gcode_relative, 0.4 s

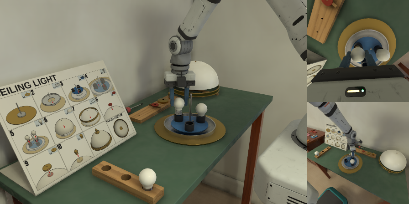R 576 -87 97, 0 0 -100, -69 -72 0, 42. Base. Camera -10 744 497, 61 -70 -37, -76 -65 -1

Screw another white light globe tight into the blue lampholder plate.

G91 G1 X0.0 Y-0.2 Z-8.3 A0.0 B0.0 C0.0 S38.7
